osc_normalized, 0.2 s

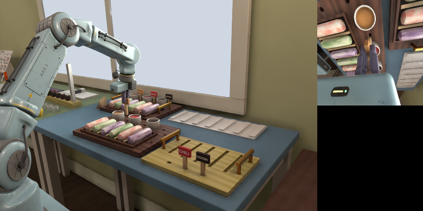R 636 202 118, -1 18 -98, 100 5 0, 7. Base. Camera -89 -628 415, 72 63 -29, 65 -76 -5

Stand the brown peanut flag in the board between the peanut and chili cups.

[0.005, 0.008, -0.090, 0.000, 0.000, 0.000, 1.00, 0.000, 0.000, 0.000]
